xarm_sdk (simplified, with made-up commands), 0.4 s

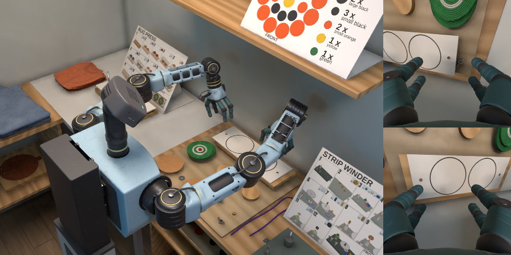R 648 -154 161, 3 31 -95, 0 95 31, 77, tips 19 -47 131, 19 47 132, -19 47 131, -19 -47 131. L 641 136 145, 3 -30 -95, 1 95 -30, 78, tips 19 47 131, 19 -47 131, -19 -47 131, -19 47 131. Base. Camera -424 -893 1257, 51 59 -63, 76 -65 1
right.set_servo_cartesian([648.3, -153.6, 161.0, 162.0, 1.9, 179.7])
right.set_gripper_position(590)
right.move_thumb(18.9, -46.5, 131.4)
right.move_index(18.6, 47.1, 131.6)
right.move_middle(-18.6, 46.8, 131.4)
right.move_ring(-18.6, -47.1, 131.4)
left.set_servo_cartesian([641.1, 136.2, 144.8, -162.3, 2.0, 179.8])
left.set_gripper_position(596)
left.move_thumb(18.5, 47.3, 131.0)
left.move_index(18.6, -47.2, 131.1)
left.move_middle(-18.6, -47.3, 131.1)
left.move_ring(-18.6, 47.4, 130.7)
base.move(0.0, 0.0, 0.0)

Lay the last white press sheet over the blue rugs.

right.set_servo_cartesian([647.1, -150.9, 162.2, 162.3, 2.0, 179.7])
right.set_gripper_position(593)
right.move_thumb(18.9, -46.8, 131.4)
right.move_index(18.6, 47.5, 131.6)
right.move_middle(-18.6, 47.3, 131.5)
right.move_ring(-18.6, -47.6, 131.4)
left.set_servo_cartesian([640.1, 138.9, 145.2, -162.1, 2.1, 179.8])
left.set_gripper_position(592)
left.move_thumb(18.5, 47.6, 131.2)
left.move_index(18.6, -46.4, 131.2)
left.move_middle(-18.6, -46.5, 131.1)
left.move_ring(-18.6, 47.5, 130.6)
base.move(8.9, -18.4, -2.4)
